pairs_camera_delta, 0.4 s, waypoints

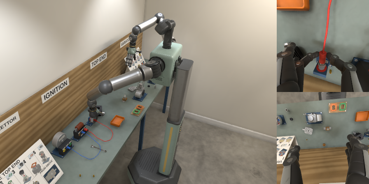R -64 -292 2192, -7 84 54, -39 47 -79, 126, tips 0 -75 145, 23 74 147, 0 74 147, -23 74 147. L -373 246 2000, -2 68 73, -39 67 -63, 17, tips 0 18 143, 23 -80 145, 0 -17 146, -23 -78 145. Base. Camera 1362, 7 -84 -54

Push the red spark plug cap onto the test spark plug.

R: position x=+0 y=+1 z=+1 | L: position x=+22 y=-19 z=-24 rotation rx=+0.3 ry=-0.3 rz=+0.5 grip=+5 thumb thumb_x=+0 thumb_y=+3 thumb_z=+0 index index_x=+0 index_y=+0 index_z=+0 middle middle_x=+0 middle_y=-2 middle_z=+0 ring ring_x=+0 ring_y=-1 ring_z=+0 | base forward=+0 left=+0 turn_left=+0.0
